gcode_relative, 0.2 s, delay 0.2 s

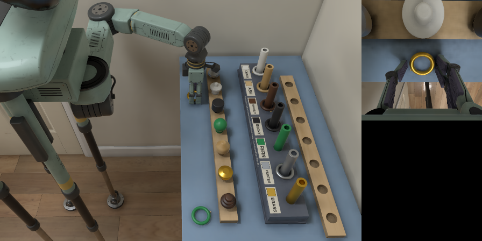R 540 206 21, 0 0 -100, 0 -100 0, 63. Base. Camera 475 -631 901, 1 62 -78, 100 -1 0

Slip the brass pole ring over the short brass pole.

G91 G1 X0.0 Y0.0 Z0.0 A0.0 B0.0 C0.0 S45.4
